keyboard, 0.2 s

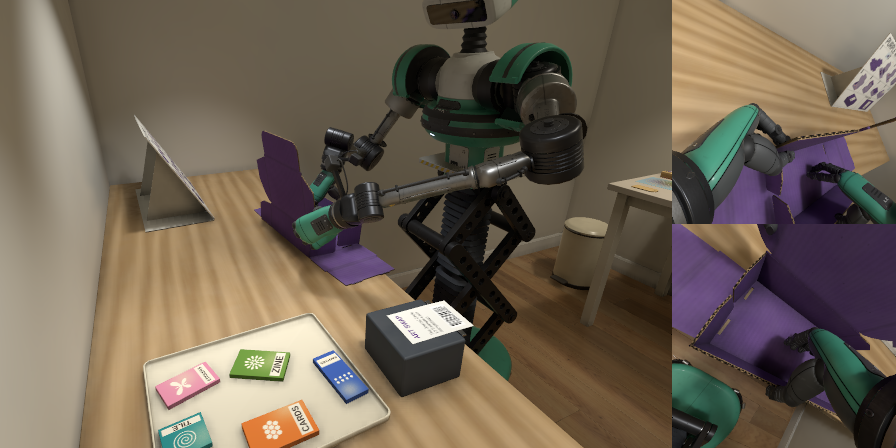R -13 439 1057, 29 94 17, -82 34 -46, 78, tips 19 11 125, 21 105 125, 4 105 125, -12 107 121, -28 103 103. L -69 372 876, -19 37 91, 84 -41 35, 0, tips 15 -32 123, 22 -42 123, 6 -47 125, -10 -43 57, -22 -41 51. Base. Camera 475, 0 39 92, 100 -1 0

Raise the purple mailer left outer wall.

R> z2 L> d1 r1 k2 j3
